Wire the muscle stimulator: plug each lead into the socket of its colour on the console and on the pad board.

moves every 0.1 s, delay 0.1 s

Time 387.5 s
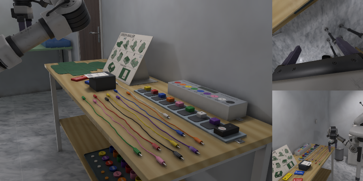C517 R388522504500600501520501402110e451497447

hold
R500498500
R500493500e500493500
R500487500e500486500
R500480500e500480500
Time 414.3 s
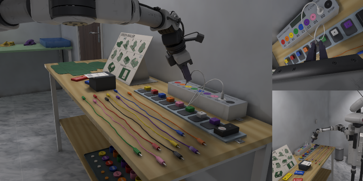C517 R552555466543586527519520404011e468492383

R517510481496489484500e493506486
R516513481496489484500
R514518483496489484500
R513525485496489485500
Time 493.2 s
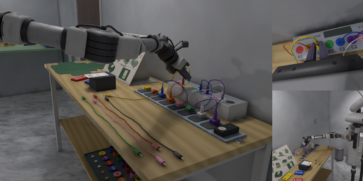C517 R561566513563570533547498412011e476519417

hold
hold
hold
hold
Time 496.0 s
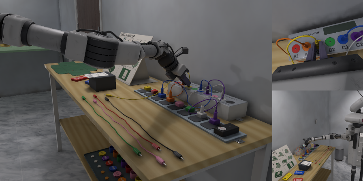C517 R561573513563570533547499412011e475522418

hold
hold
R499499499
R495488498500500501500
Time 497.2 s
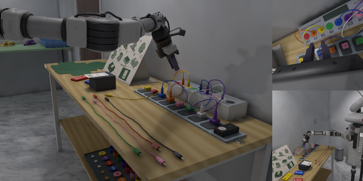C517 R544554511541588525530513405022e477511417

R467498502500508518500
R467500502499508518500
R466502502499508518500e500500506
R466504503500508518500e500503506
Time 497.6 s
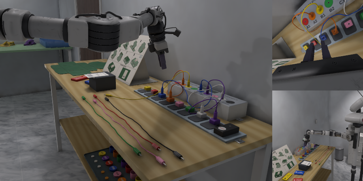C517 R530554512520596521514519403022e477511420

R467505503500509518500e499506504
R467507503500509518500
R467508503500508518500
R467509504500508518500
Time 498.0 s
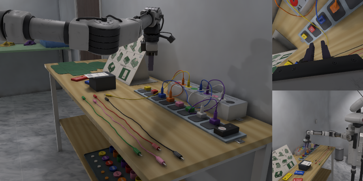C517 R514557514495598521495521402022e477515422

R468510504500508518500
R468511503500508518500
R469512503500508518500e497515500
R469513503500508518500
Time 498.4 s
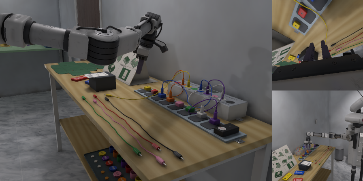C517 R501561516473593523478517404022e476521423

R469514503500509518500
R470515503500509518500
R471517503500508518500
R472519503500508518500
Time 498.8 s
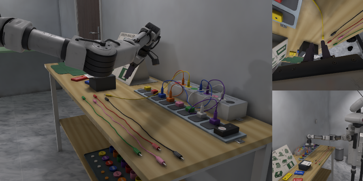C517 R490567517455585528464511407022e474529422

R474521503500508517500
R478522502500507514500
R481520502500505511500
R488513501
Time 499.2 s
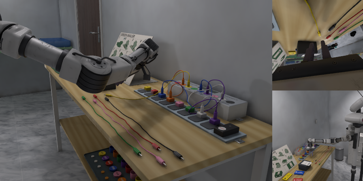C517 R478576518440572534452501412022e468542421

Re499501499
R500500500500500500500
hold
R499502500
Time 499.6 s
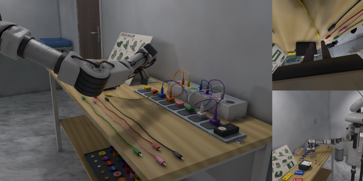C517 R477578518439571534452500412022e468543420

R493509503500499500500
R486517505500497500500
R481523507500496500500
R482524508500497500500
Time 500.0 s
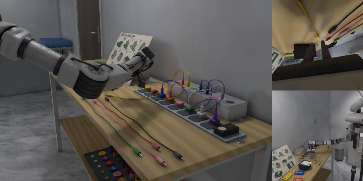C517 R472584520437571532455500411022e466546422

R486521506500498500500
R491515504
R495509502
hold
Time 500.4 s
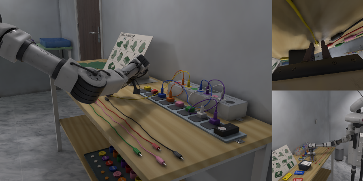C517 R468590522437571531456500410022e464549423

hold
R499502500500500500479
hold
hold
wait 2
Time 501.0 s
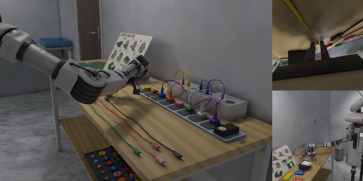C517 R468590522437571531456500410011e464549423

hold
R501493501500500498500e504494499
R501479502500498496500e508487498
R503467502500496491500e512480498
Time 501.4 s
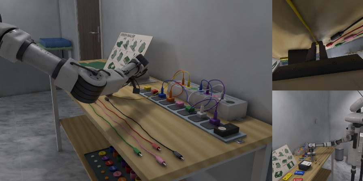C517 R468587522438573530457501410010e465547423

R504465502500494486500e513476500
R507468503500492483500e514471503
R510470504501491483500
R513472505501492482500
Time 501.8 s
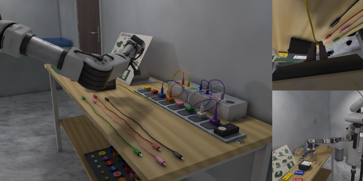C517 R470574523451583525467509406010e470539423

R516474506500492482500
R518477507500492482500
R520480509501492482500
R522482509501492482500
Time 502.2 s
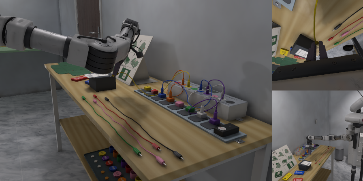C517 R477564526471593521481516403010e474527426

R523484508500492482500e506473509
R523487508500492481500
R524489509501492481500
R524491509501491482500
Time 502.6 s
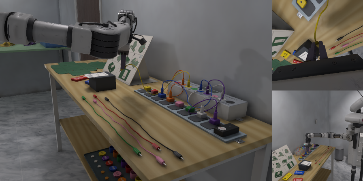C517 R488557530498598519500519402010e477515430

R524493509501491482500
R524496509500492482500
R524498509501492482500e501489501
R524499509501492481500e501489501
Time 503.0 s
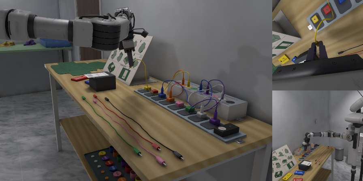C517 R498555534520596521517517403011e477510432

R524501508501492481500e501491501
R523504508501492482500
R522507508501492482500
R520510508501492482500
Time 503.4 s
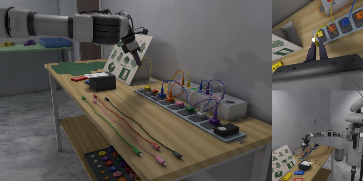C517 R508556537542587525532511406011e477509432

R518514507501492482500
R515521506500492482500
R512528505500492483500e499511497
R507532504501494487500e498515499
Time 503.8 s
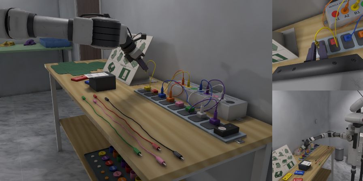C517 R514563539558576530543502410011e477511431

R504532502501497493500e498515500
R502525501
R501512501
hold
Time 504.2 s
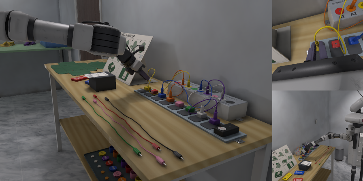C517 R516574540564570533547499412011e476517432

hold
hold
R500505500
R500509500
R500511500
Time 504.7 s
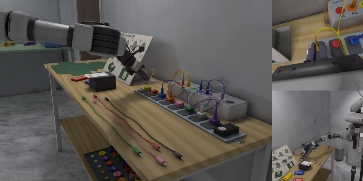C517 R516575540564570533547499412011e476518432

R501510500
R500511499
R500514499499500501500
R500517500499500502500
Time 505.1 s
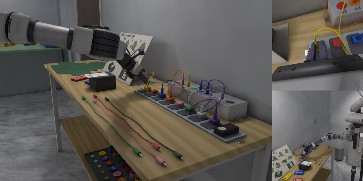C517 R516579540564570533547499412011e476520432

R500517500498500503500e498504504
R500514499e499501503
R500513499
R500506499499500501500
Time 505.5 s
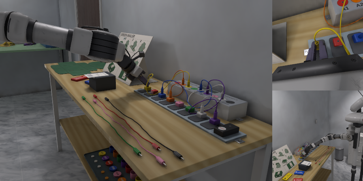C517 R516581540563570533547499412011e475521433

R500499499499500500500
R500498500
hold
hold
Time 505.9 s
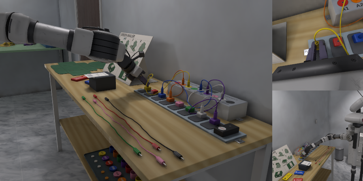C517 R516581540563570533547498412011e475521432

R500498499501500500511
hold
hold
hold
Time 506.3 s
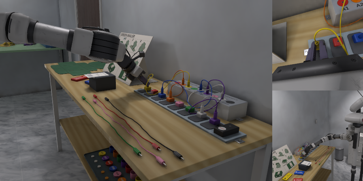C517 R516581540563570533547499412019e475521432

R497493499
R493479496500501502500e503488496
R490470494502504505500e504484494
R490472493503509510500
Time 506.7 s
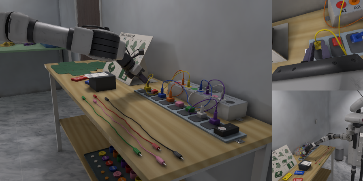C517 R515575539563571533546500411022e476517430

R490479493504511514500
R489482492505512516500
R488484490505512516500
R487486489505512515500
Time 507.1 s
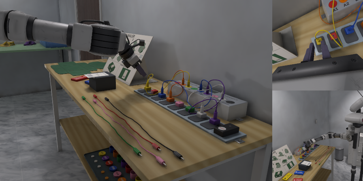C517 R510567537554579529533512406022e477516429

R487488488505512515500e500501491
R486490487505512515500e500502489
R485491486505512515500e499505488
R484494486505512515500e499507487
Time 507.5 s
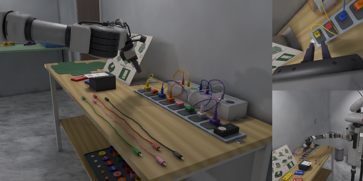C517 R505561532541587528512525404022e477517425

R485496485505512515500
R485498485505512515500
R484498484505511516500
R484500484505511516500
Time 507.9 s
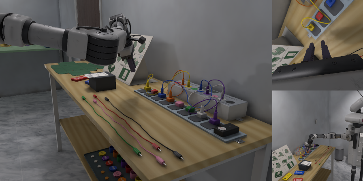C517 R498559525526592529489533406022e476521419

R485501484505512515500
R485503485505512515500
R484503485505512515500
R485505485505512515500
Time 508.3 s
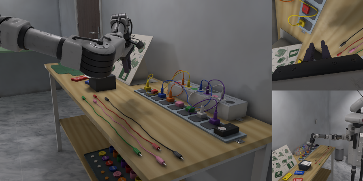C517 R491560519511594533466535413022e473528412

R485505485505511515500e489519481
R485507485505511516500e487521480
R485507485505512516500e486522481
R486509485505512515500e484524481
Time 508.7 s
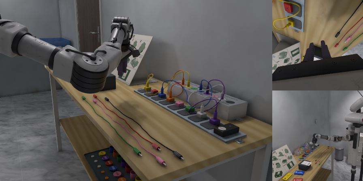C517 R485562513496591540444532423022e468537405

R486509486505511515500
R486510486505511515500
R487511487505512515500
R488513487505512515500
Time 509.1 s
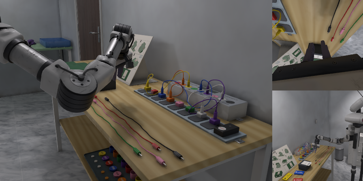C517 R478566506483585550424521438022e458550396

R488514488505512516500
R489515489505512516500
R490517490505511514500
R490520490504509511500e470523490
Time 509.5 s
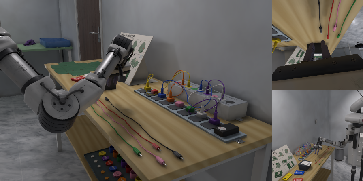C517 R473573501475576560411507454022e446562391

R493517493503506508500e477515493
R496509497
hold
hold
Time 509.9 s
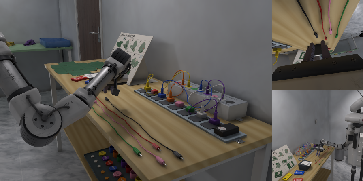C517 R471578498473571565408500461022e439566389

hold
R498508507500497500500
R496517515500495500500
R494524519500493500500
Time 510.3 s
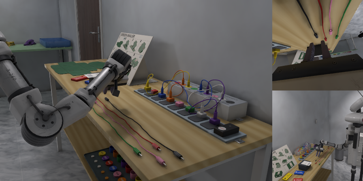C517 R470582501470571564409500458022e440567391

R494524517500493500500
R495521513
R496516509
R498509505
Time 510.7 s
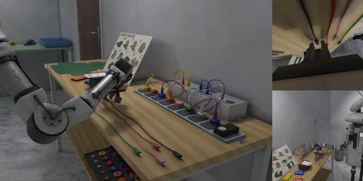C517 R468590507466571562412500452022e441569396

hold
hold
R500502501500500500478
hold
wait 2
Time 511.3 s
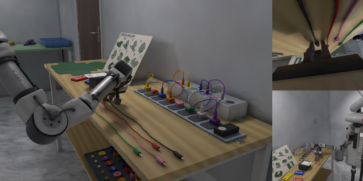C517 R468591507466571562412500452022e440569396

hold
hold
hold
hold
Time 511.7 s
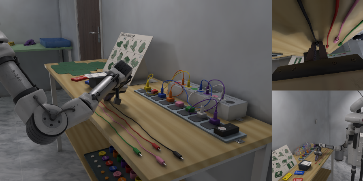C517 R468591507466571562412500452011e440569396

R501493500499499498500
R503477500499498497500e515487498
R508462497498495493500e526477498
R515455494497492489500e534467500
